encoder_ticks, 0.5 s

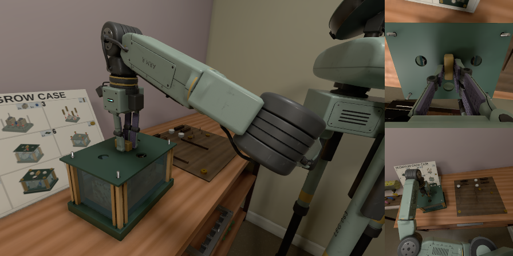R joints -73 109 74 88 70 106 -15, 689 221 177, 0 -1 -100, -10 -99 1, 21. Torso joints 616. Base. Camera 401 586 395, 27 -90 -34, -94 -32 11
1214,3291,2885,3053,2845,3250,1880,21,616,0,0,2048

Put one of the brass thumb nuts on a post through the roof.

1218,3304,2876,3037,2836,3263,1885,29,616,0,0,2048
